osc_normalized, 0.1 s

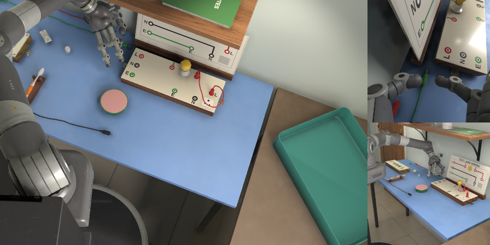R 708 -146 56, -15 -62 -77, -99 11 11, 24, tips 0 -25 157, 30 123 159, 0 22 160, -30 125 157. Base. Camera -256 -244 1410, 42 -9 -90, 1 -99 11

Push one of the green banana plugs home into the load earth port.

[0.006, 0.000, -0.007, 0.008, 0.002, 0.002, 0.69, 0.000, 0.000, 0.000, 0.000, 0.000, 0.000, 0.000, 0.000, 0.000, 0.000, 0.000, 0.000, 0.000, 0.000, 0.000]
